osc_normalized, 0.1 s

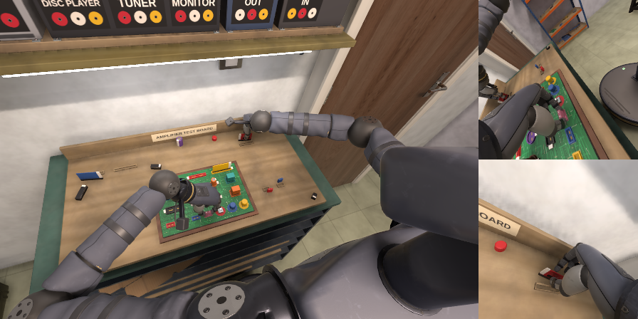R 678 -76 55, 9 -2 -100, 96 -27 9, 5, tips 15 32 124, 16 61 126, 6 43 74, -10 40 66, -21 39 60. L 387 166 50, 0 0 -100, -1 100 0, 6, tips 15 -32 124, 15 -61 125, 7 -45 63, -11 -43 56, -22 -42 51. Camera 78 252 739, 55 -29 -78, -34 -93 11

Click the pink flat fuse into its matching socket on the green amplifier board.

[0.000, 0.000, 0.000, 0.000, 0.000, 0.000, 1.00, 0.000, 0.010, -0.004, 0.006, -0.013, -0.005, 0.000, 0.000, 0.000, 0.000, 0.000, 0.000, 0.000, 0.000, 0.000, 0.000, 0.000, 0.000, 0.000, 0.000, 0.000, 0.86, 0.000, 0.019, 0.000, 0.000, -0.008, -0.006, 0.000, 0.000, 0.000, 0.000, 0.000, 0.000, 0.000, 0.000, 0.000]
